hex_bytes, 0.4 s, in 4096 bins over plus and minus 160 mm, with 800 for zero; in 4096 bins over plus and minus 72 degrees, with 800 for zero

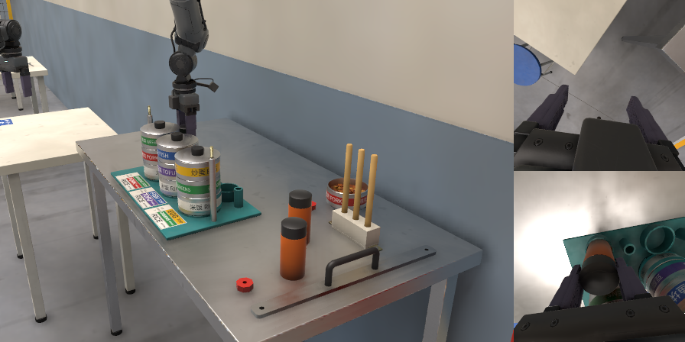R -209 456 1430, 0 100 0, 52 0 -86, 51. L -837 403 1727, 0 100 0, 84 0 -54, 94. Base. Camera 583, 0 38 93, 100 0 0

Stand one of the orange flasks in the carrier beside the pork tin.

8038008978008008008EC800800800800800800000800800800
